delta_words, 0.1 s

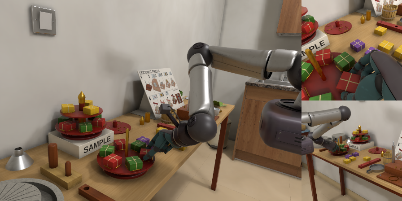R 11 342 629, -64 77 4, 6 0 100, 24, tips 15 19 124, 15 71 126, 7 45 63, -10 43 56, -22 42 51. Base. Camera 395, 2 25 97, 100 -7 0

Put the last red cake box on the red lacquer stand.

R up 2 tipaway 0 open 4t500496500i499504500m500500500r500500500l500500500 B500500500
